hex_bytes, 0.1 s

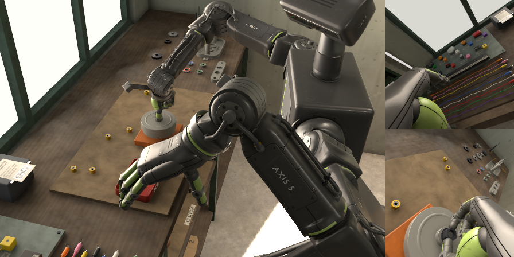R -105 869 1252, 0 100 0, -5 0 100, 6, tips 18 31 106, 18 62 107, 7 44 71, -10 40 63, -21 39 57. L -38 519 519, 0 100 0, 99 0 -12, 96, tips 15 12 123, 21 -106 124, 4 -106 125, -13 -107 122, -28 -104 102. Base. Camera 976, 1 59 81, 100 -1 0

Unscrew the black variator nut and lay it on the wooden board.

8078018007FE7FF53DFFF8058177FB8008008008008007F18017FD7F4800800800800800800800800800000800800800800800800800800800800800800800800800800800800
